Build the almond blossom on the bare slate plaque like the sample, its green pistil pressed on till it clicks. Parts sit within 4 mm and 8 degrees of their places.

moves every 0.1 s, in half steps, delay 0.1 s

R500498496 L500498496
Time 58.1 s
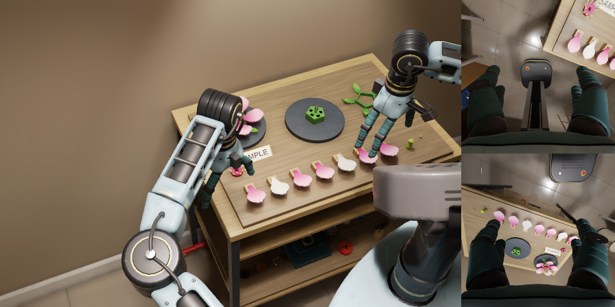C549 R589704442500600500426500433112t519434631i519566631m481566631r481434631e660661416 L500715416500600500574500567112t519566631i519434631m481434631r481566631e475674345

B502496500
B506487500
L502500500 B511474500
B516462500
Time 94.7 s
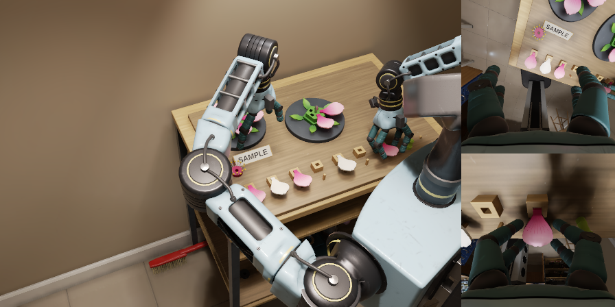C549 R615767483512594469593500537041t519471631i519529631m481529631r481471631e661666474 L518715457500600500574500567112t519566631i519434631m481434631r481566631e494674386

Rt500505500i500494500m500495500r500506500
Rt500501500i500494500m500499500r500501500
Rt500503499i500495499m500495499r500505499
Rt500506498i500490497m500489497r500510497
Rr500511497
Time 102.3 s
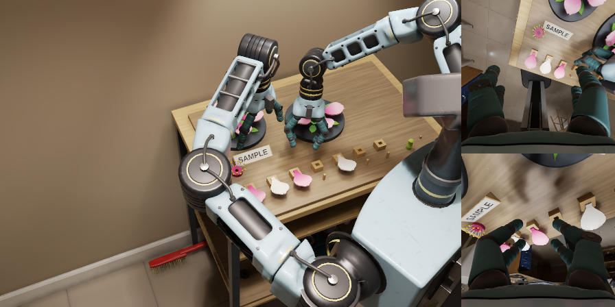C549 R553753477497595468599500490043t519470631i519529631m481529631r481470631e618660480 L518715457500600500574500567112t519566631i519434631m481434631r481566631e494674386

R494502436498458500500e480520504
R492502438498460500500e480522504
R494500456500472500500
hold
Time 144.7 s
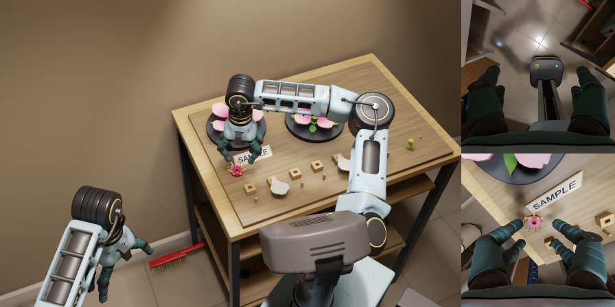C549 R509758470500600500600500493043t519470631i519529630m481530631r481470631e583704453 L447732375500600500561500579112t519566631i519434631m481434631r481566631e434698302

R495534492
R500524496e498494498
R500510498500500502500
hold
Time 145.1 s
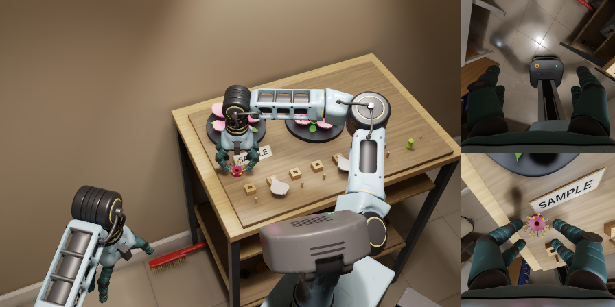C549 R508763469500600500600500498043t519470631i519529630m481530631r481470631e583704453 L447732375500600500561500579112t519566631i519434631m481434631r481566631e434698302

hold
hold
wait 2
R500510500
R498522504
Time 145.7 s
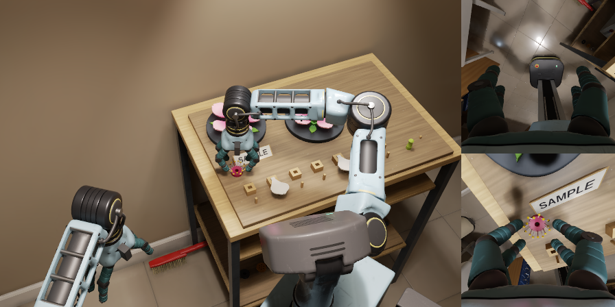C549 R508764469500600500600500498043t519470631i519529630m481530631r481470631e583704453 L447732375500600500561500579112t519566631i519434631m481434631r481566631e435698302

R498534504
R498538502
R500534498
R502522496
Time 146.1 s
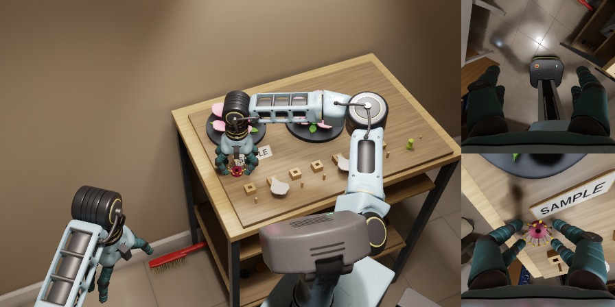C549 R508769470500600500600500498043t519470631i519529630m481530631r481470631e582705453 L447732375500600500561500579112t519566631i519434631m481434631r481566631e435698302

R502510496
hold
hold
Rt500505500i500496500m500495500r500505500
hold
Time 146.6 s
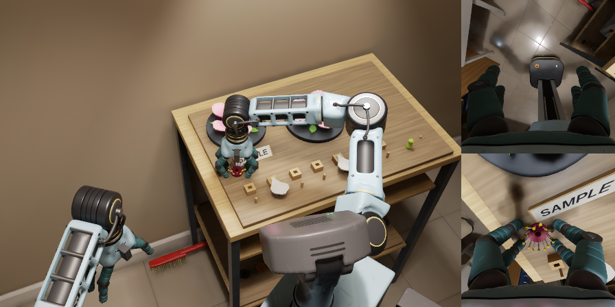C549 R508771470500600500600500498043t519470631i519529630m481530631r481470631e582705453 L447732375500600500561500579112t519566631i519434631m481434631r481566631e435698302

Rm500495500
Rt500504500i500496500m500495500r500505500
Rt500504500m500495500r500505500
Rt500504500i500496500m500495500
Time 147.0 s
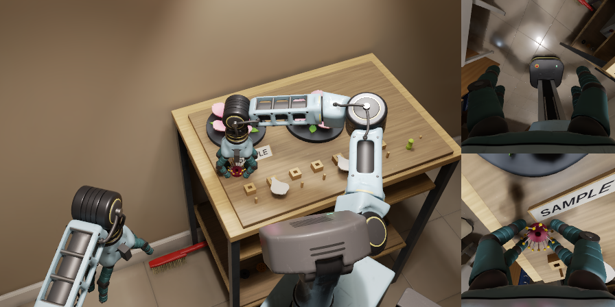C549 R508771470500600500600500498032t519476631i519525630m481523631r481476631e582705453 L447732375500600500561500579112t519566631i519434631m481434631r481566631e435698302

Rt500504500m500495500r500504500
Rt500504500i500497500m500495500r500505500
Rt500504500i500497500m500495500
Rt500504500i500497500m500495500r500504500
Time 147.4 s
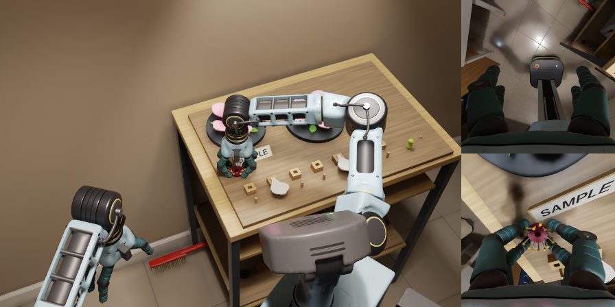C549 R508771470500600500600500498024t519481631i519521630m481518631r481481631e582705453 L447732375500600500561500579112t519566631i519434631m481434631r481566631e435698302

Rt500504500i500497501m500495500r500504500
Rt500504500i500497501m500495500r500504500
Rt500499500i500502500m500501500r500505500
Rt500502499i500497499m500495498r500504499
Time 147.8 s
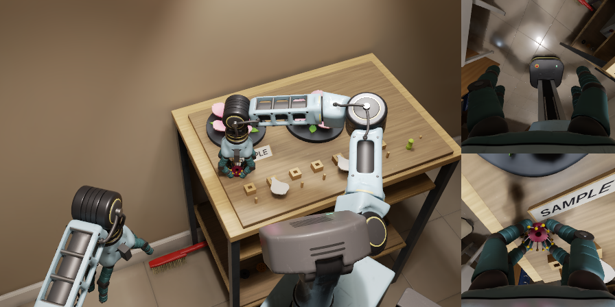C549 R508771470500600500600500498018t519484631i519519631m481515631r481484631e582705453 L447732375500600500561500579112t519566631i519434631m481434631r481566631e435698302

Ri500496498r500504498
Rt500503499i500495499m500493498r500504498
hold
Ri500498500m500496499
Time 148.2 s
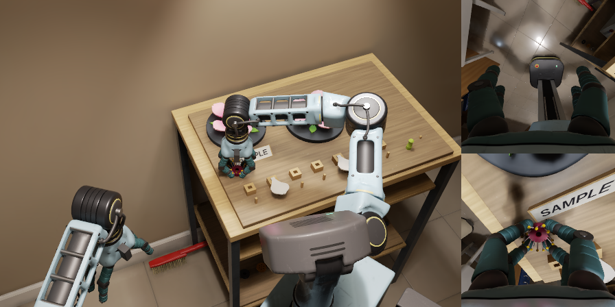C549 R508771470500600500600500498016t519485630i519517630m481513631r481486631e582705453 L447732375500600500561500579112t519566631i519434631m481434631r481566631e435698302

hold
hold
R500486498
R502470500
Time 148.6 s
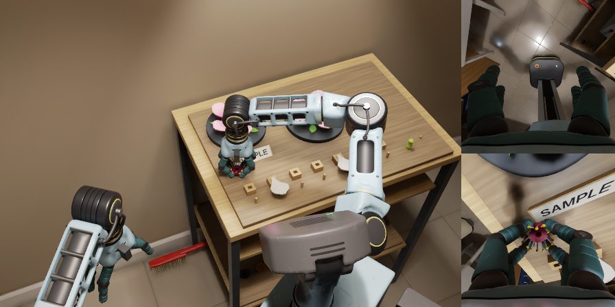C549 R508771470500600500600500498015t519485630i519517630m481513631r481486631e582705453 L447732375500600500561500579112t519566631i519434631m481434631r481566631e435698302

R506442503
R515420511500496500500
R539412527500490500500
R564420546500484500500
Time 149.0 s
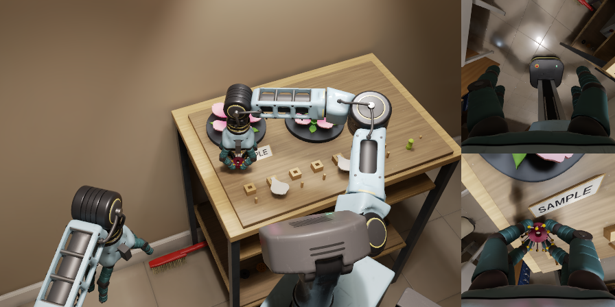C549 R510760472500600500600500500015t519485630i519517630m481513631r481486631e584703452 L447732375500600500561500579112t519566631i519434631m481434631r481566631e435698302

R591444568500480498500
R606466583498476498500
R615484590498472498500
R619494592498472498500
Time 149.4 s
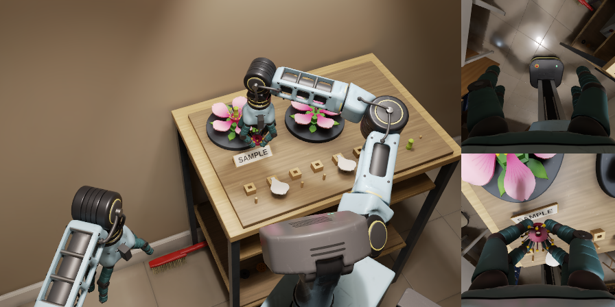C549 R524752483499600499599501511015t519485630i519517630m481513631r481486631e592706451 L447732375500600500561500579112t519566631i519434631m481434631r481566631e434698302

R621498592500472498500
R621498592500472498500
R619498592500472498500
R617498592500472498500
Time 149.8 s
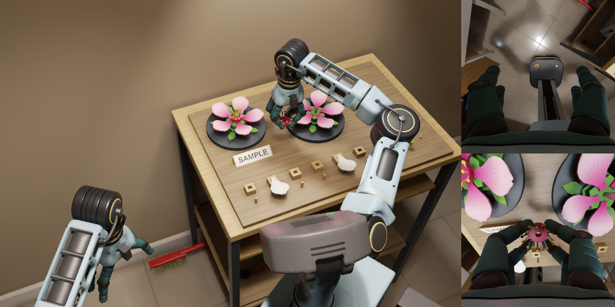C549 R546752502499600497596502530015t519485630i519517630m481513631r481486631e599712449 L447732375500600500561500579112t519566631i519434631m481434631r481566631e434698302

R608500583502474496500e492500503
R595500572502476496500e484496505
R573502554502482496500
R550504538502488498500
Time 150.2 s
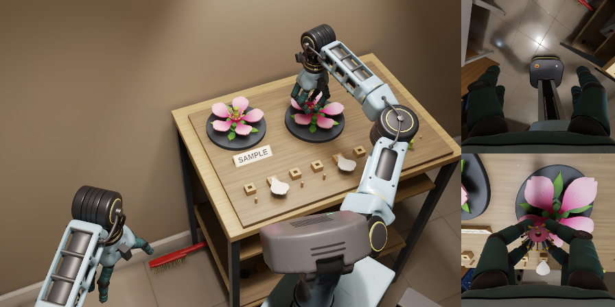C549 R563752515500600496590502543015t519485630i519517630m481513631r481486631e597712450 L447732375500600500561500579112t519566631i519434631m481434631r481566631e434698302

R530506519
R515508509
hold
hold
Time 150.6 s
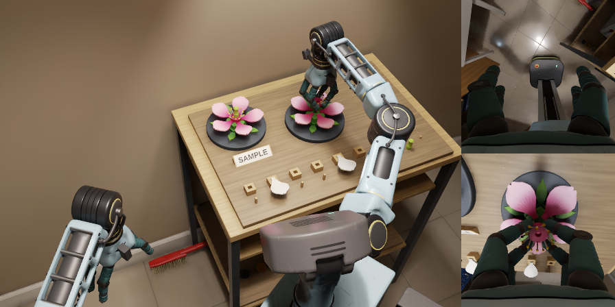C549 R567753518501600497589501545015t519485630i519517630m481513631r481486631e597711450 L447732375500600500561500579112t519566631i519434631m481434631r481566631e434698302

hold
hold
R502502498504496498500
R502508498506496497500
R502514498
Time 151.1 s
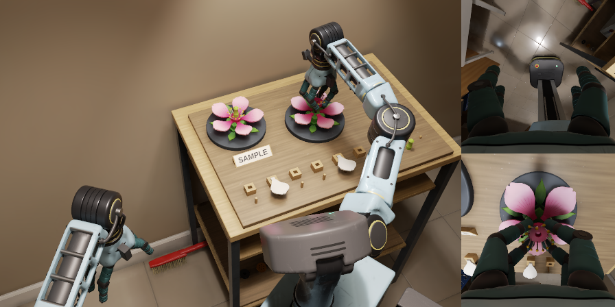C549 R567754518502600498589499546015t519485630i519517630m481513631r481486631e597712450 L447732375500600500561500579112t519566631i519434631m481434631r481566631e434698302

R502518498502498500500
R502516498
R502512498
Ri500498499
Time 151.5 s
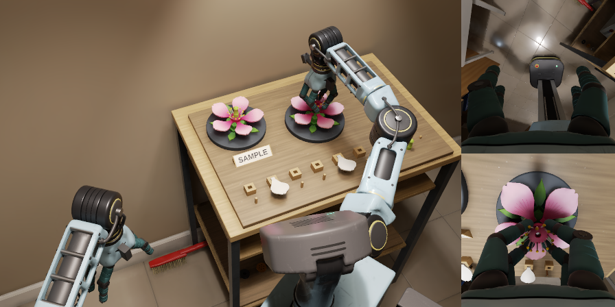C549 R567757518502600499588499547015t519486630i519517630m481512631r481487630e598713450 L447732375500600500561500579112t519566631i519434631m481434631r481566631e434698302

hold
Rr500502500
hold
hold
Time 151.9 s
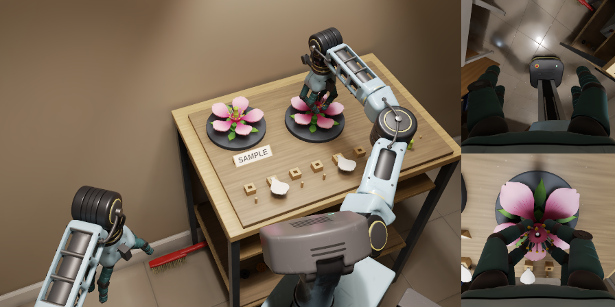C549 R567757518502600499588499547014t519486630i519516630m481512631r481486631e598713450 L447732375500600500561500579112t519566631i519434631m481434631r481566631e434698302

R500508498504500498500r500503499
R500516498508498497500
R500520498508498497500
R502516498508498497500m500498499r500502499
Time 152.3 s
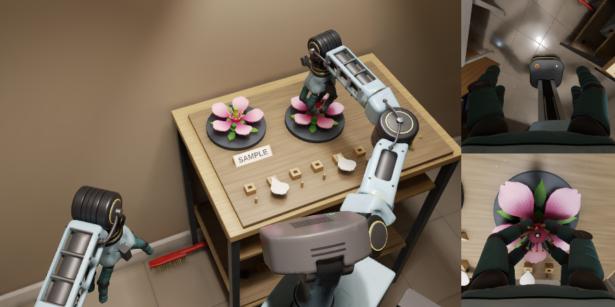C549 R567759518503600502588496548014t519486630i519516630m481512631r481486631e600715450 L447732375500600500561500579112t519566631i519434631m481434631r481566631e434698302

Rt500501500i500499500m500499500r500501500
Rt500499500i500501500m500501500r500499500
R500500500t500497500i500504500m500504500r500497500
Rt500495500i500506500m500506500r500495500
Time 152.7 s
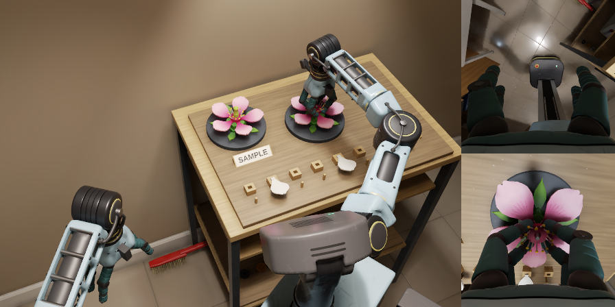C549 R567761518504600504588494548016t519484630i519517630m481512630r481485631e601716449 L447732375500600500561500579112t519566631i519434631m481434631r481566631e434698302

Rt500483500i500519501m500522500r500481500
Rt500478500i500520501m500523500r500477499
Rt500478500i500512501m500516500r500485500
Rt499484500i500504500m500506500r500487500
